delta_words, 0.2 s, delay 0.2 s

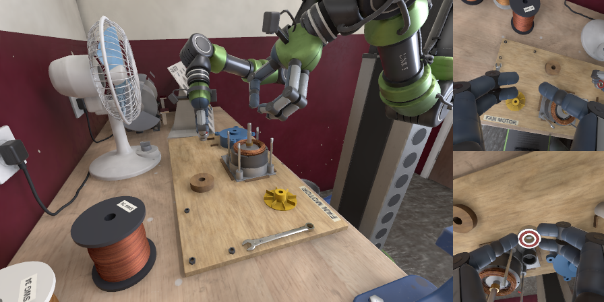R -78 234 585, 0 100 0, -11 0 99, 24, tips 0 -22 129, 12 19 130, -12 20 131. L 51 103 365, -55 82 -17, -42 -10 90, 26, tips 0 22 129, 12 -21 131, -12 -21 131. Base. Camera 322, -2 44 90, 100 3 0

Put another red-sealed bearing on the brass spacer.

R right 73 up 60 near 38 tipaway 0 close 14t500504499i500498499m500496499 L right 0 close 1t500499500i500500500m500500500 B500500500
